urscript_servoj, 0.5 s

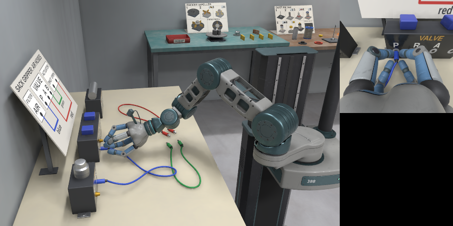R joints 67 74 57 94 -50 -19 88, -146 -689 55, 0 -93 -37, -71 26 -65, 25, tips 0 -22 158, 23 0 157, 0 22 158, -23 0 158. Torso joints 590. Base. Camera 970 -612 747, -88 13 -45, 15 99 0
servoj([1.1679, 1.2945, 1.0004, 1.6394, -0.8763, -0.3354, 1.5380])
rq_move(216)
set_thumb([0.000, -0.022, 0.158])
set_index([0.023, 0.000, 0.157])
set_middle([0.000, 0.022, 0.158])
set_ring([-0.023, 0.000, 0.158])
set_torso([0.590])
set_base([0.000, 0.000, 0.0000])

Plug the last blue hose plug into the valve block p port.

servoj([1.1684, 1.2964, 1.0002, 1.6406, -0.8778, -0.3342, 1.5351])
rq_move(234)
set_thumb([0.000, -0.014, 0.157])
set_index([0.014, 0.000, 0.156])
set_middle([0.000, 0.015, 0.156])
set_ring([-0.013, 0.000, 0.156])
set_base([0.000, 0.000, -0.0003])
